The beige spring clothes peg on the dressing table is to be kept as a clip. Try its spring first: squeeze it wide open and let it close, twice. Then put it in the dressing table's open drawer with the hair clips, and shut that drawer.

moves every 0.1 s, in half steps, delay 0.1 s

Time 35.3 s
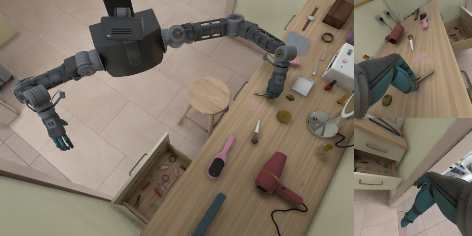C566 R374750343500600500536500407096t515488623i521606624m504606625r487607622e304758404 L612768403500600500514500599005t515469624i516440625m506456573r490460565e574747499

Lm500500497r500500497
Li505524488m500500497r500500497
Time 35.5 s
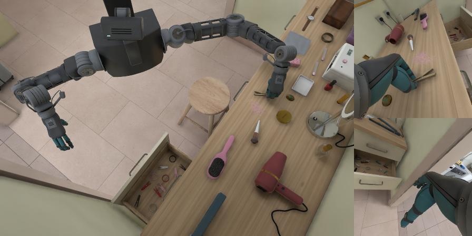C566 R374750343500600500536500407096t515488623i521606624m504606625r487607622e304758404 L612768403500600500514500599000t515462623i516445624m506456571r490460563e574747499

Lt504479491i504521490m500500497
Lt503487496i502513495m500500497r500500497
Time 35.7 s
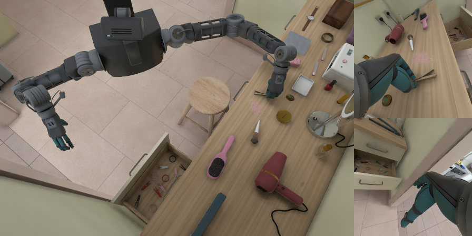C566 R374750343500600500536500407096t515488623i521606624m504606625r487607622e304758404 L612768403500600500514500599000t514462623i516445624m506456570r490460561e574747499

Lt502493498i501507498
Lt500497499i500503499m500500501r500500501
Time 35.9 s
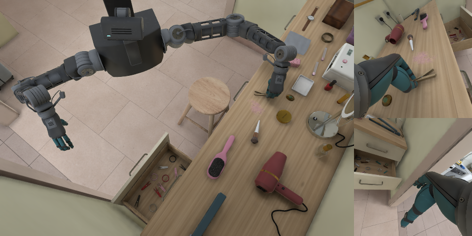C566 R374750343500600500536500407096t515488623i521606624m504606625r487607622e304758404 L612768403500600500514500599000t515463623i516444624m506456568r490460560e574747499

Lt499499499i500501499
Lt500499499i500501499
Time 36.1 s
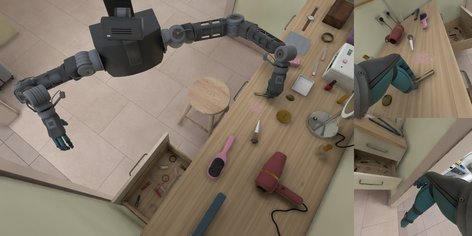C566 R374750343500600500536500407096t515488623i521606624m504606625r487607622e304758404 L612768403500600500514500599005t514468624i515440626m506456568r490460560e574747499

Lt500500499i500500499
Lt501504499i500495499m500500502r500500502
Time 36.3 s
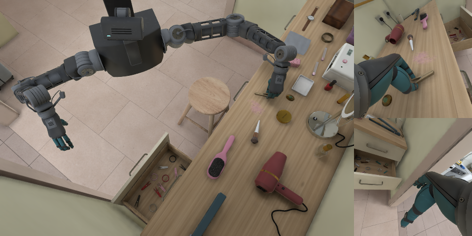C566 R374750343500600500536500407096t515488623i521606624m504606625r487607622e304758404 L612768403500600500514500599006t514469624i515439625m506456569r490460561e574747499

Lt501505500i500493500m500501503r500500504
Lt502506501i500493500m500501503
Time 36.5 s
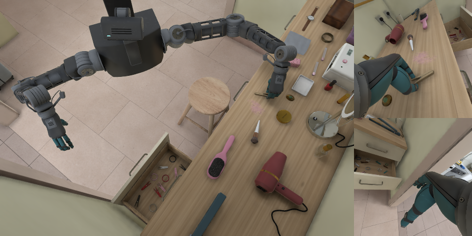C566 R374750343500600500536500407096t515488623i521606624m504606625r487607622e304758404 L612768403500600500514500599009t514470623i516437624m506456570r490460562e574747499

Lt501503501i500497501m500500502r500500503
Lm500500502
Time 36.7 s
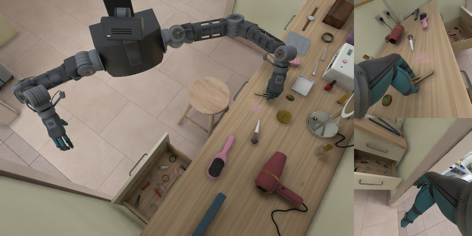C566 R374750343500600500536500407096t515488623i521606624m504606625r487607622e304758404 L612768403500600500514500599014t515474624i516432625m506457572r490460565e574747499

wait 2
Lt500495500i500505500
hold
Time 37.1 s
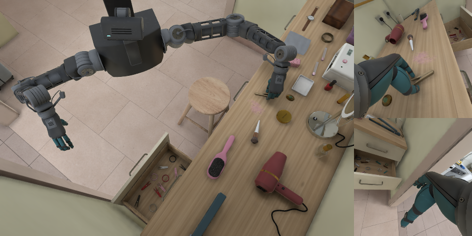C566 R374750343500600500536500407096t515488623i521606624m504606625r487607622e304758404 L612768403500600500514500599015t515474624i516432626m506457574r490460566e574747499

Li500505500
Lt500496500i500506500
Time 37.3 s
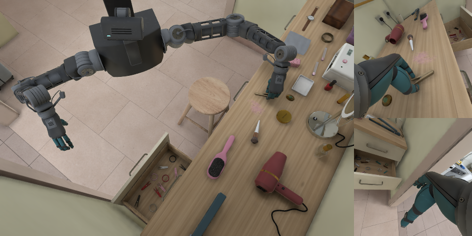C566 R374750343500600500536500407096t515488623i521606624m504606625r487607622e304758404 L612768403500600500514500599010t515471624i516435626m506457574r490460566e574747499

Li500506500
Lt499497500i500506500
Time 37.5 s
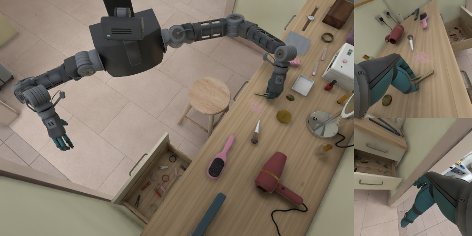C566 R374750343500600500536500407096t515488623i521606624m504606625r487607622e304758404 L612768403500600500514500599007t516469624i516438626m506457574r490460566e574747499

Lt501490497i502511496m500500499r500500499
Lt502478492i504521491m500500497r500500497
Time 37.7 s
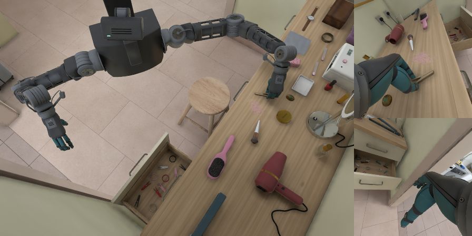C566 R374750343500600500536500407096t515488623i521606624m504606625r487607622e304758404 L612768403500600500514500599006t515469625i515439626m506457574r490460566e574747499

Lt504469486i506528485
Lm500500497r500500497
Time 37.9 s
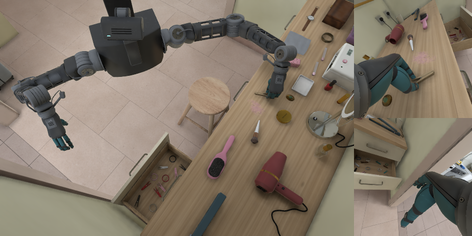C566 R374750343500600500536500407096t515488623i521606624m504606625r487607622e304758404 L612768403500600500514500599003t515468624i516442625m506456573r490460565e574747499

Lt503474489i504525488m500500497r500500497
Lt502479492i504522490m500500497
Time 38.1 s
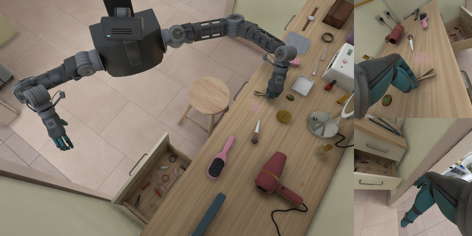C566 R374750343500600500536500407096t515488623i521606624m504606625r487607622e304758404 L612768403500600500514500599000t516462622i516445624m506456571r490460563e574747499

Lt502487495i503514494m500500497r500500497
Lt501493498i501508497
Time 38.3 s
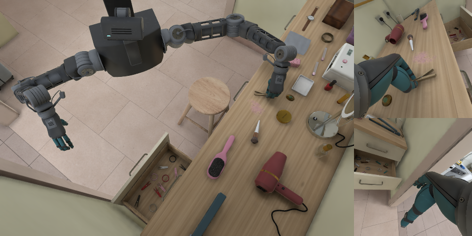C566 R374750343500600500536500407096t515488623i521606624m504606625r487607622e304758404 L612768403500600500514500599000t515462623i517445624m506456569r490460561e574747499

Lt501498499i500503499m500500501r500500501
Lt500499499i499501499
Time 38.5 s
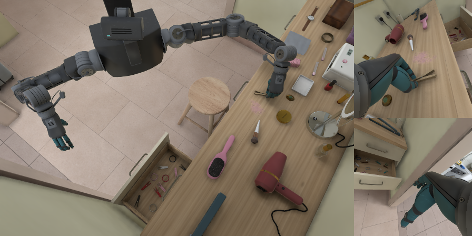C566 R374750343500600500536500407096t515488623i521606624m504606625r487607622e304758404 L612768403500600500514500599000t515465623i517442625m506456567r490460559e574747499

Lt501499499i500501499
Lt500500499i500499499
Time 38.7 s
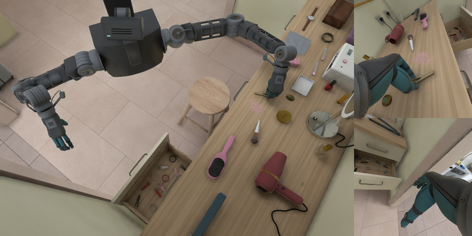C566 R374750343500600500536500407096t515488623i521606624m504606625r487607622e304758404 L612768403500600500514500599005t515468624i516439626m507456569r490460561e574747499

Lt500505500i499495499m500500502r500500502
Lt500506500i499493499r500500504
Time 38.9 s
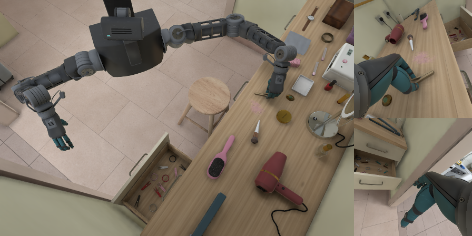C566 R374750343500600500536500407096t515488623i521606624m504606625r487607622e304758404 L612768403500600500514500599006t515469624i516438625m507456569r490460561e574747499

Lt500506501i499494500m500500502
Lt500502501i499497501m500500502r500500503
